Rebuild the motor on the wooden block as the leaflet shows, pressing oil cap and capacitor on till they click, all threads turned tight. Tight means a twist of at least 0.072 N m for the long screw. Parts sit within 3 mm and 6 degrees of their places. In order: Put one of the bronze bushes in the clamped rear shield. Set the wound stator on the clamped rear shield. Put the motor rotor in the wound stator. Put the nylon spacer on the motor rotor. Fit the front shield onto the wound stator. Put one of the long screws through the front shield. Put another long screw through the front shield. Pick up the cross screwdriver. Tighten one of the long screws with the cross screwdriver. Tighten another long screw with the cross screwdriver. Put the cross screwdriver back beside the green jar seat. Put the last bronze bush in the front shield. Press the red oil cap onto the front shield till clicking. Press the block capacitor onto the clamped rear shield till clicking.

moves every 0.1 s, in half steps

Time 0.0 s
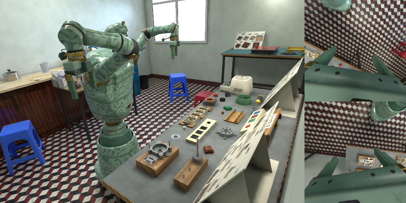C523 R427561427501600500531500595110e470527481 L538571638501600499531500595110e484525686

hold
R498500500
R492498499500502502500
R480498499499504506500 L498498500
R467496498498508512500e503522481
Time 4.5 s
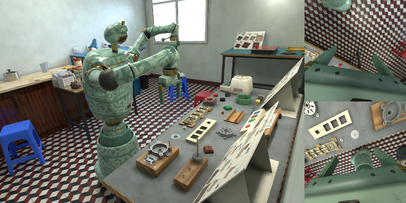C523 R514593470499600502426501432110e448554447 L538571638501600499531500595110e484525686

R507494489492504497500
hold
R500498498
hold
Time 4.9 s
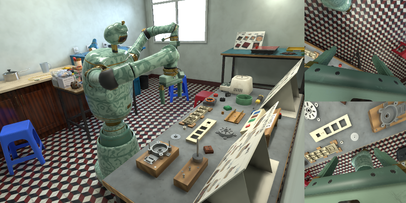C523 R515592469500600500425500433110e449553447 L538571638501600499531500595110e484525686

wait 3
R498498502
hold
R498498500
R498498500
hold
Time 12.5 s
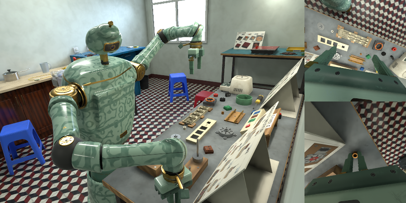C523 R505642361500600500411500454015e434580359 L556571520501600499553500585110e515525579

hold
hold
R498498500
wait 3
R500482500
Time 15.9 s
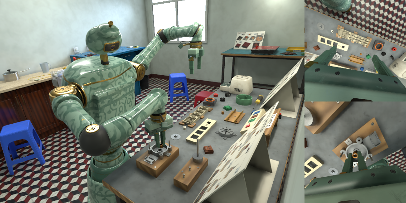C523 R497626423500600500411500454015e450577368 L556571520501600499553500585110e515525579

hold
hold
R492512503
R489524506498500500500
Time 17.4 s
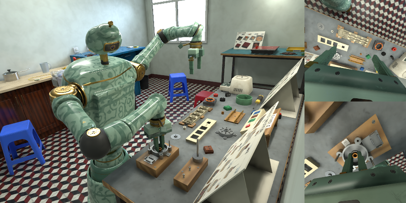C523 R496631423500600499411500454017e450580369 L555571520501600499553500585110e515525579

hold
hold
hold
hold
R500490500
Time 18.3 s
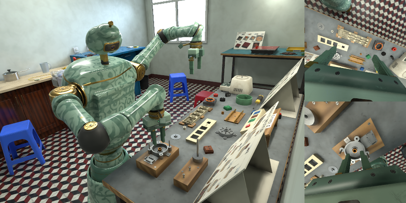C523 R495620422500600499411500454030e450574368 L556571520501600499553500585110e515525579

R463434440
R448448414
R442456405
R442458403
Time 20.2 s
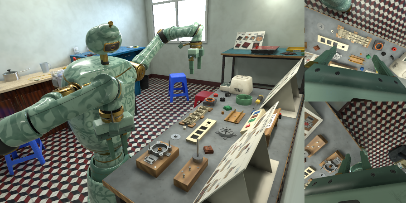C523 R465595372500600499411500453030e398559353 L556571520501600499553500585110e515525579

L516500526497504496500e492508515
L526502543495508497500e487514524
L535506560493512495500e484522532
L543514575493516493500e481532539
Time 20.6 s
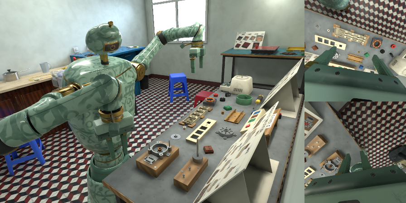C523 R465595372500600499411500453030e398559353 L560572526503600497557501582110e512529584

L547524588495520493500e482542543
L546538597495526493500e484556545
R500498500 L544552599495532493500e486562542
L542568595497538494500e491568536
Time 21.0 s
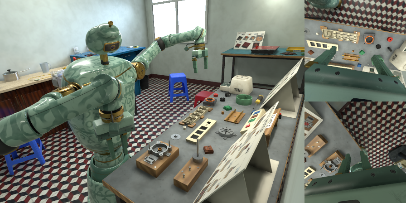C523 R465595372500600499411500453030e398559353 L571579547507599489572502569110e509540594

L538584586499544496500e496574529
L534596570501550496500
L532604552504556497500
L529604532506562499500e524576497
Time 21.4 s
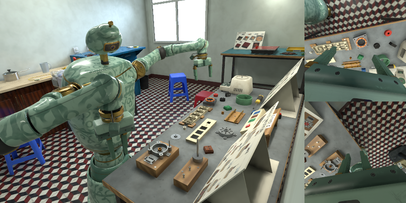C523 R465595372500600499411500454030e398559353 L579599563506599486592500539110e510556598

L526602515508564499500e529570490
L528592498508566499500e534562481
L527582490510566499500e535550475
L526564482512562498500e534534471
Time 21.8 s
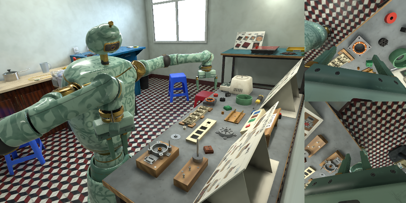C523 R465595372501600499411500454030e398559353 L585619563501600490600499493110e517569594

L524550481512556498500e530524472
L522536481510548499500e527518474
L518526485510538499500e523514477
L515514490508528497500e516506484
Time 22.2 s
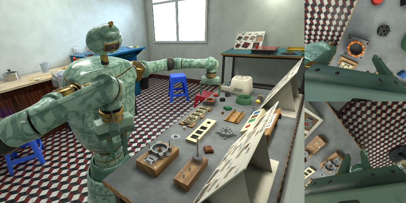C523 R465595372500600499411500454030e398559353 L590628560499600498591500458110e523574588

L509508493504516497500
hold
hold
L498498500500500500500
hold
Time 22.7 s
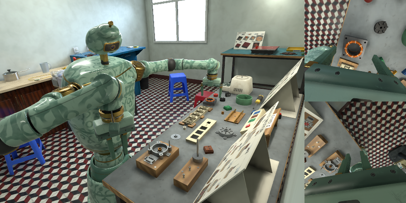C523 R465595372500600499411500454030e398559353 L591629559500600500588500452110e524574586

L498500500500500500486
L496514503
L493530505
L492538503
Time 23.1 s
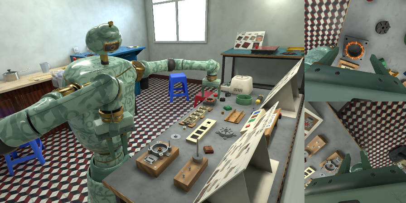C523 R465595372500600499411500454030e398559353 L591631559500600500587500452096e524575587

L496538503
L498532500
L500524500
L500512500
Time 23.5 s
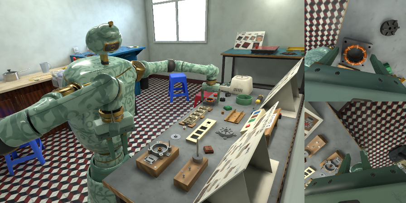C523 R465595372500600499411500454030e398559353 L590639559500600500587500452096e524576587

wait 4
L498498500
hold
hold
hold
L500500500500498500460
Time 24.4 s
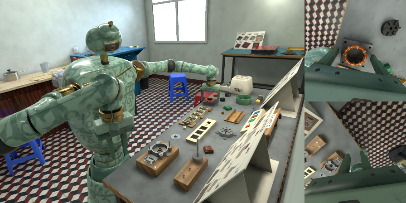C523 R465595372500600499411500454030e398559353 L590639559500600500588500452096e524576587

L500498500500498500460
L498498500500500500460
L500498500500502498490
L500498500500500500490
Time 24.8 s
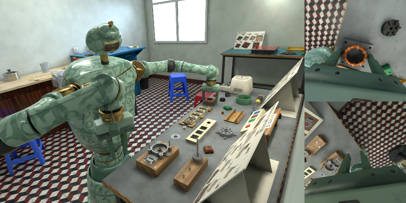C523 R465595372500600499411500453030e398559353 L590639559500600500588500452078e524576587

L500498500500500500490
hold
hold
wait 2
L500482500
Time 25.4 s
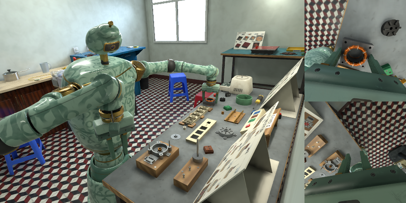C523 R465595372500600499411500454030e398559353 L590639559500600500588500452078e524576587

L498464498
L490440483
L475424465
L459426439500502498500
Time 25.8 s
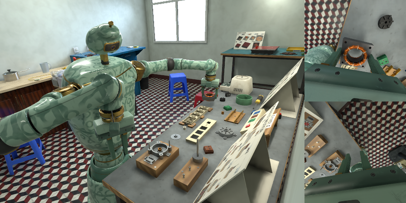C523 R465595372500600499411500454030e398559353 L587627554500600500588500452078e523574588

L444440415500504500500
L434460400500504500500
L429476395498504500500
L426484393498506500500
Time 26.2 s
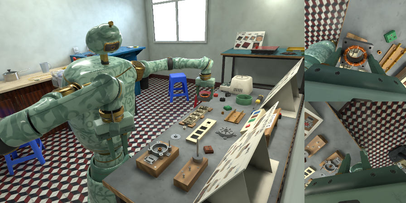C523 R465595372500600499411500454030e398559353 L573621534501600500586499449078e524573588

L429486395
L426484393500504502500e535508459
L426484393500506502500e539506450
L426484391498506500500e542508442
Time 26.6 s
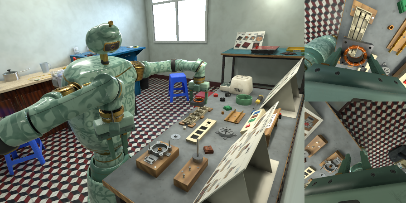C523 R465595372500600499411500453030e398559353 L558618512500600501584500446078e530575579

L426486391498504500500e545508431
L426486393498504500500
L426484393500506500500
L427484395
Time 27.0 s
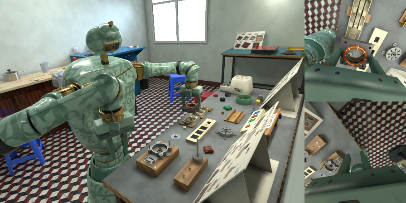C523 R465595372500600499411500454030e398559353 L542616489500600501583500444078e540576563

L426484393498504500500
L427486395498506500500
L427486395
L425484393498504500500
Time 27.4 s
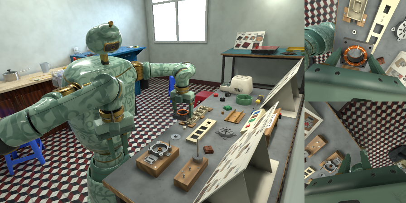C523 R465595372500600499411500453030e398559353 L527614467500600501581500441078e546573538

L427484395498504500500e497490375
L427486395498506500500
L427490395
L427492395498504500500
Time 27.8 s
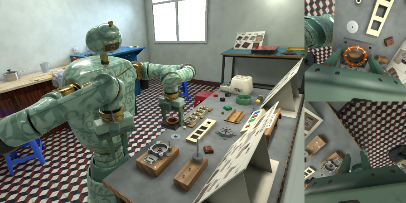C523 R465595372500600499411500454030e398559353 L512613445500600501579500439078e543570512

L427494397498504500500e458498385
L430494403498506500500
L437498412
L457504439498502500500
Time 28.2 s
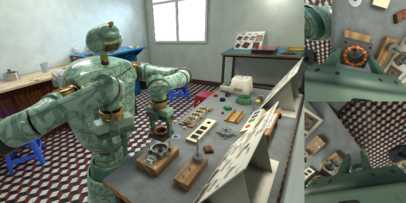C523 R465595372500600499411500454030e398559353 L500613427500600501577501436078e533569490

L475514467
L490510487
hold
hold
L498496500
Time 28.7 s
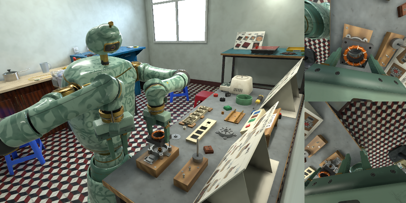C523 R465595372500600499411500453030e398559353 L497615423500600500577500436078e530571486

L498496500
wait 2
L498506502
L499518504498498500500
L499520504
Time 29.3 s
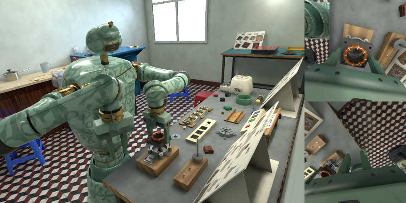C523 R465595372500600499411500454030e398559353 L496618423500600500577500437078e530573486

L498516502
L498518500
L498518500
L498518500
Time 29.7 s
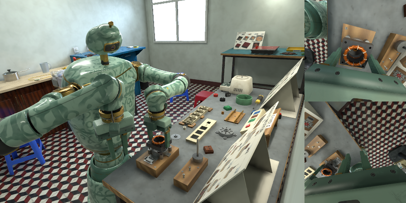C523 R465595372500600499411500453030e398559353 L497623423500600500578500437078e530576486

L498518500
L498514500e496522503
L498508500e496518503
Le498508500
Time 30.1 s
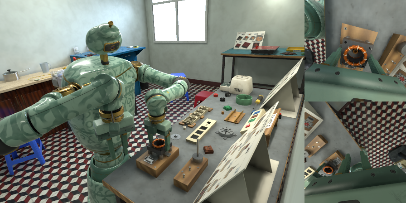C523 R465595372500600499411500453030e398559353 L497626423500600500578500437078e529580487

hold
hold
hold
hold
R517500494 L498502500498500500518
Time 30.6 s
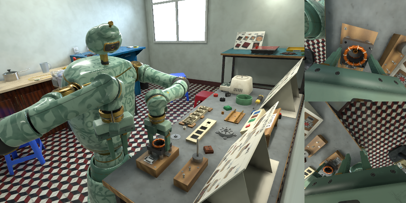C523 R465595372500600499411500453030e398559353 L497626423499600500578500437078e529581487

R540502486
R565504477
R585504470 L500496500
R598506464500500500500 L500478500
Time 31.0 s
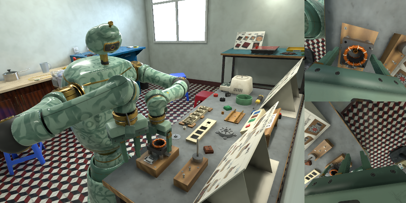C523 R478596367500600500411500454030e409558353 L496627423499600499578500437096e529581487

R606506461 L503456504
R598506464 L510432517
R583504470 L521420535
R560502480 L540430567
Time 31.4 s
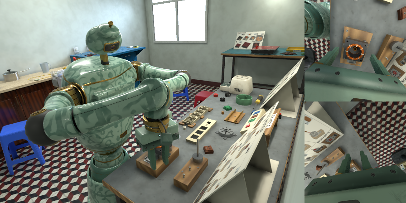C523 R498597360499600501411500453030e428556357 L499614426499600499578500437096e533571490

R540500486498500498500 L558450597502500500500
R521500493 L568460612e550476610
L568462612e540480616
R498498500 L566462610e531480621
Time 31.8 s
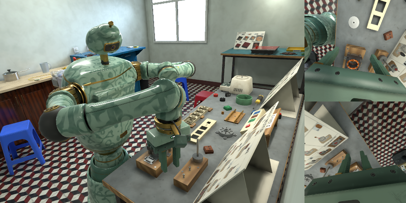C523 R503598358500600500411500453030e433556359 L512605448500600499578499437096e543564512

L564462610e519478621
L561466605e508478614
L555470591e500482599
L540478567e496488571
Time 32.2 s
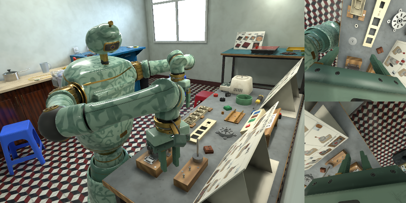C523 R503597358500600500411500453030e433556359 L525597469500600498577499437096e546561536

L526484545e496496545
L513492522e497496521
hold
L500498502502500498500
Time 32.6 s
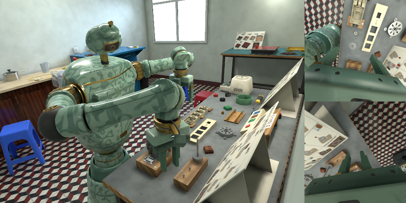C523 R503598358500600500411500453030e433556359 L528595475500600499577500437096e545560542

hold
hold
hold
B501505498
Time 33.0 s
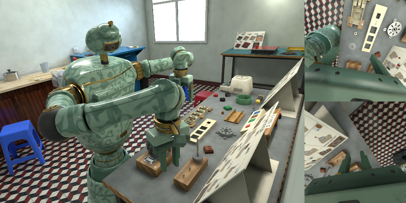C523 R503598358500600500411500453030e433556359 L528595475500600500577500437096e545560542

B502514494
B503524490
B505533487
B506542484
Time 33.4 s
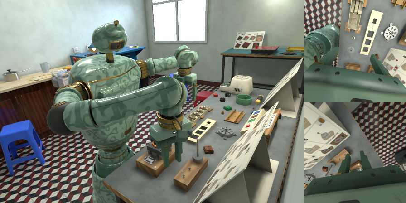C523 R506597364500600500410500456030e435556365 L535595480501600500575500434096e552560546

B508550480
B509557477
B510562475
B510566473
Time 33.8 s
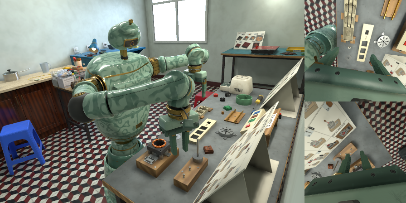C523 R514598376500600500407500463030e442556382 L550595490500600500571500429096e571560555

B510568473
B511570473
B511569473
B510566473
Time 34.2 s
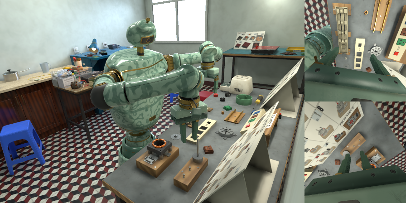C523 R524598391500600500405500470030e453556402 L570595502500600500565500424096e595560564

B510562475
B509558477
L500500500 B507550480
B506543483
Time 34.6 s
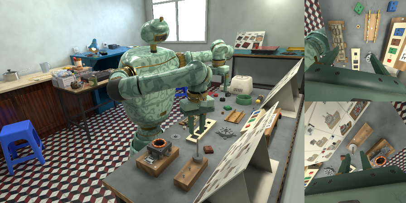C523 R532597402500600500403500477030e463556418 L585595509500600500560500420096e616560570

B505534487
B504524491
B502514495
hold
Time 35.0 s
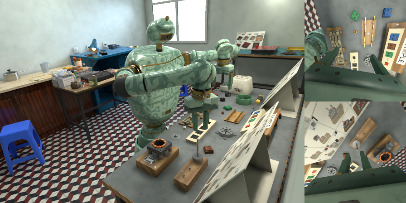C523 R536598406500600500402500479030e468556425 L592595512500600500558500418096e625560572

hold
hold
hold
hold
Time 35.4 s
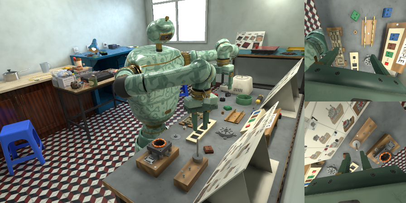C523 R536598406500600500402500479030e468556426 L591595512500600500558500418096e625560572

hold
hold
R498510500
R498522500
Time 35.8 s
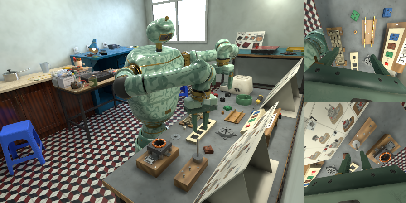C523 R536599406500600500402500479030e468556425 L591595512500600500558500418096e625560572

R498526498
R500520500
R500510500
hold
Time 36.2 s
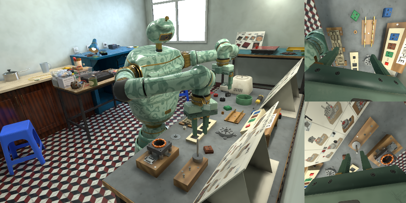C523 R536603405500600500402500479030e467559425 L591595512500600500558500418096e625560572

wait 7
R500498502
hold
hold
hold
R495512509
R492528515
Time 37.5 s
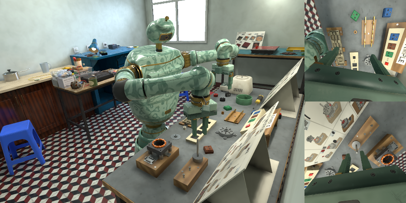C523 R535605407500600500402500479030e467559425 L591595512500600500558500418096e625560572

R492540513
R495544507
R498544502
R498542502
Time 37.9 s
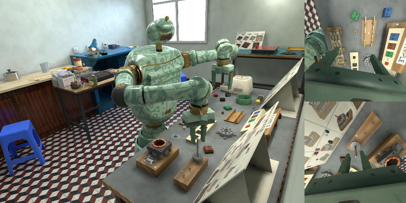C523 R534614408500600500402500479030e465565424 L591595512500600500558500418096e625560572

R498534502500498500500
R500526500
R500514500
hold
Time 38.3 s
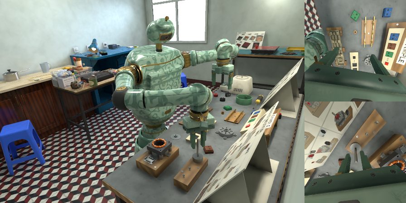C523 R534619408500600500402500478030e465568424 L591595512500600500558500418096e625560572

hold
R498498502500500500470
hold
hold
R500498500
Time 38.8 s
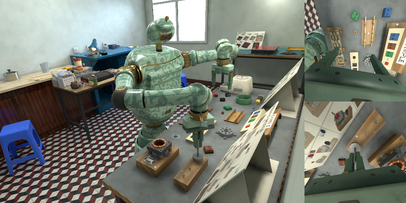C523 R534619408500600500402500478008e465568424 L591595512500600500558500418096e625560572

hold
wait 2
R500484500
R498466500
R496442503
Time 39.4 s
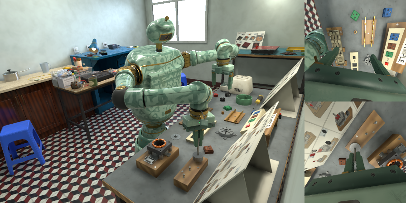C523 R534616408500600500402500478008e465566424 L591595511500600500558500418096e625560572

R489424506
R466414515
R437416525
R416430532
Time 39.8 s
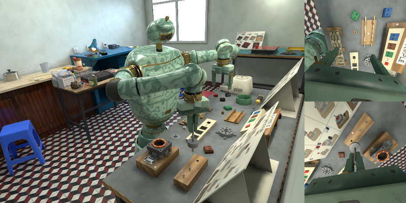C523 R528600410500600499402500478008e458558425 L591595512500600500558500418096e625560572

R404446538
R399468540502502500500
R395488543
R404504538
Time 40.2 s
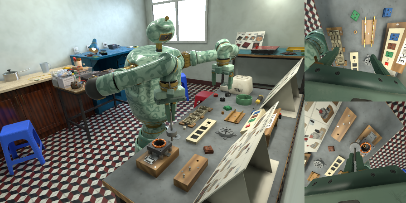C523 R507592419501600499402501479008e438556428 L591595512500600500558500418096e625560572

R424514531
R454522519
R481528509
R494520503
